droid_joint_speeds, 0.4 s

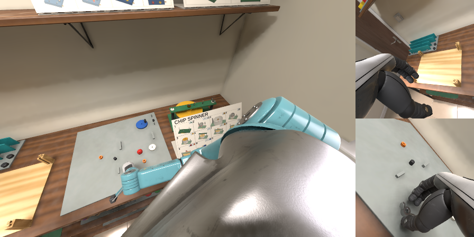R joints 17 10 -59 90 -18 -80 76, 385 -54 38, 0 0 -100, 96 -27 0, 34, tips 15 23 125, 24 71 125, 6 72 125. L joints 47 71 -14 122 65 -102 45, 412 401 463, 0 0 -100, -97 -26 0, 60, tips 15 -9 125, 23 -84 126, 7 -85 126. Torso joints 497. Base. Head -49 48. Camera 74 -59 703, 45 -51 -74, -75 -66 0

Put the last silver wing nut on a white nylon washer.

[-0.01, -0.02, -0.01, -0.11, -0.03, 0.09, 0.04, 0.64, 0.000, 0.000, 0.000, 0.000, 0.000, 0.000, 0.000, 0.000, 0.000, 0.00, 0.00, 0.00, 0.00, 0.00, 0.00, 0.00, 0.37, 0.000, 0.000, 0.000, 0.000, 0.000, 0.000, 0.000, 0.000, 0.000, 0.000, 0.000, 0.000, 0.000, 0.00, 0.00]
